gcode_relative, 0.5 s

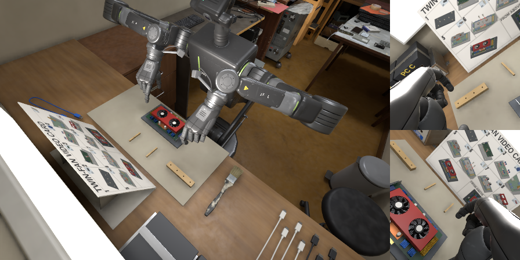R 418 -79 950, 1 1 -100, 95 31 1, 57, tips 15 -3 124, 15 96 125, 7 44 74, -10 40 66, -21 39 59. L 476 203 979, 0 0 -100, -100 1 0, 42, tips 15 -8 118, 15 -86 119, 7 -43 74, -10 -40 66, -21 -39 60. Base. Camera 786 416 1531, -48 -33 -81, -66 75 9

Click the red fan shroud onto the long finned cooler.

T1 G91 G1 X-0.2 Y-5.1 Z-2.4 A-0.1 B0.0 C1.1 S57.2
T2 G91 G1 X0.2 Y0.7 Z-0.3 A0.0 B0.0 C0.0 S42.3
